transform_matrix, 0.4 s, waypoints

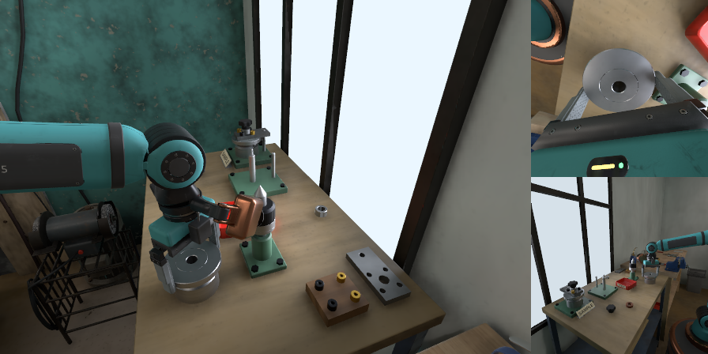R 426 255 44, 0 0 -100, 43 90 0, 110. Camera 602 -98 437, -9 87 -49, 100 9 -1
matrix: -0.903 0.430 0.004 0.426 0.430 0.903 -0.002 0.255 -0.004 0.000 -1.000 0.044; gripper: 0.110

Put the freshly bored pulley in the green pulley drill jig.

matrix: -0.903 0.429 0.002 0.423 0.429 0.903 -0.001 0.257 -0.002 0.000 -1.000 0.044; gripper: 0.070
